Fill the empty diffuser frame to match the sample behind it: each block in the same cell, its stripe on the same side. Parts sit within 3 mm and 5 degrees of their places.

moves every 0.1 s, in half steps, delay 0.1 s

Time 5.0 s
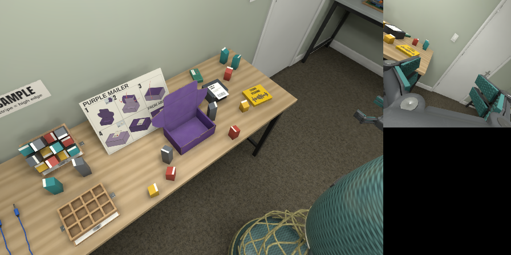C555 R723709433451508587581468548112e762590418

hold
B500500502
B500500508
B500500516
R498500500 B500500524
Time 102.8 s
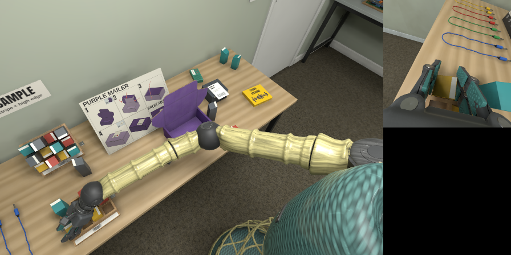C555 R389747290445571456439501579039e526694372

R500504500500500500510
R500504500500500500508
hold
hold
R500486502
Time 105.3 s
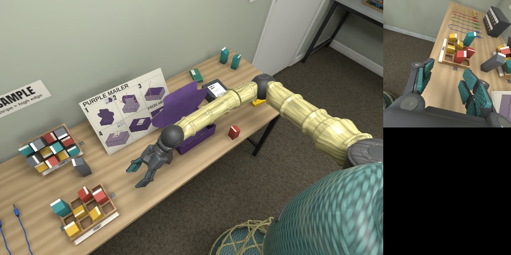C555 R458719339440567456441500581066e590684434

R588488562498500502500e611476535
R588488562e614474531
R590488562e616472525
R588490562e615470519
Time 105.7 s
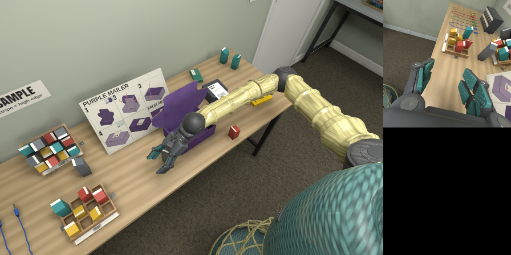C555 R477716353439566456442500581066e614679442

R588496562498500500500e619470512
R588502564498500502500e621468506
R588508564e620470500
R588512564e620470494
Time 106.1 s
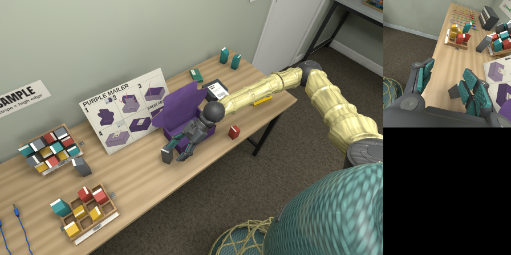C555 R496715366438565456442500581066e640672445

R588514562498500500500e615470486
R586514563498500502500
R588514562
R588512562
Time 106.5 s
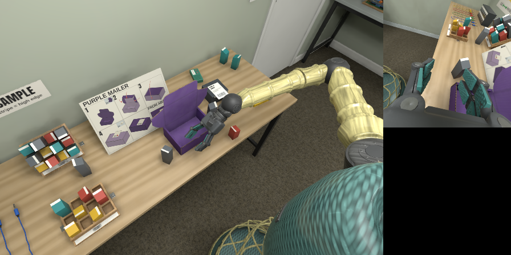C555 R515718380437563455442500582066e665665442

R588514562500500500500
R586512563
R586512563500502502500
R586512563
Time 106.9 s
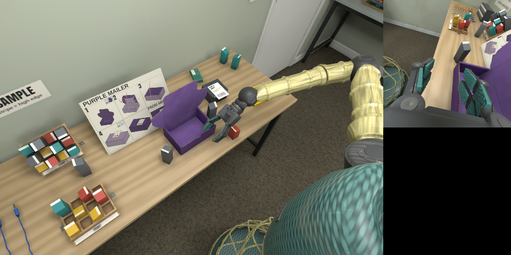C555 R534720394436563455442500582066e687655436

R588514562498500500500
R588514562
R584514561
R576518553500500502500
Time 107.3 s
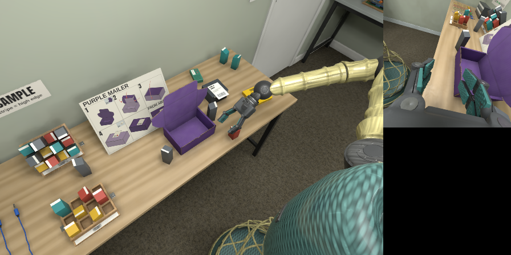C555 R554723407435561455443500582066e704645428

R563526544
R544528531
R523526517
R511520507
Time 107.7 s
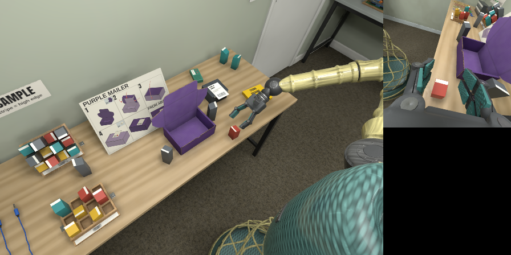C555 R568728417434560455443499582066e712640422

R504512502
R502504500
R498502498
hold
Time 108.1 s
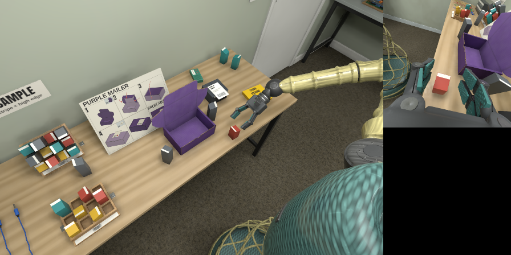C555 R569731419434560455443500582066e712640422

hold
hold
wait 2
R500498496
hold
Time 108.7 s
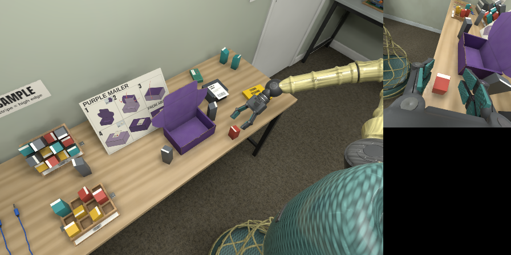C555 R569731419434560455443500582066e711641422

hold
hold
R487512489498500500500
R477524479496502500500
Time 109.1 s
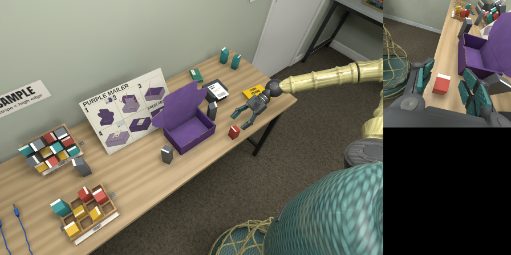C555 R569731418434560455443500582066e712641422

R477534481
R485536487
R493532492
R500526496
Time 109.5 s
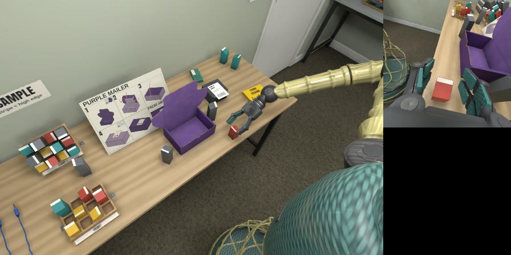C555 R565739415434559454444501583066e707644425

R500514498
hold
hold
R500498500500500500464
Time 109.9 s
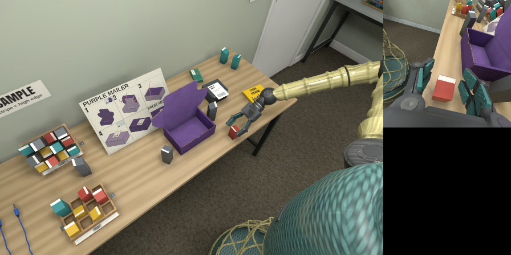C555 R565741414434559454444501583066e706646426

hold
hold
hold
hold
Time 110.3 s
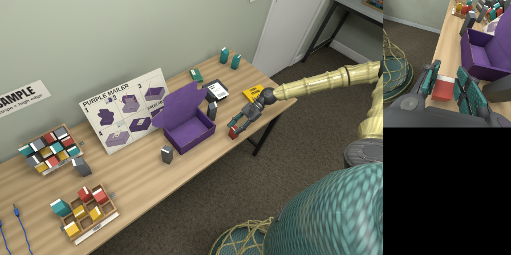C555 R565741415434559454444501583039e706646426

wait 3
R498478498
R494458494
R473450480
R447454461
